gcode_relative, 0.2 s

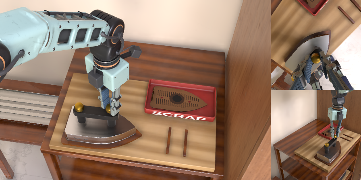R 510 -126 923, -1 0 -100, -29 -96 0, 24. Base. Camera -1 -439 1751, 56 26 -79, 43 -90 1

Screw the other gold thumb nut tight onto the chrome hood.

G91 G1 X-0.1 Y-0.2 Z-7.9 A-0.2 B-0.1 C0.2 S13.3
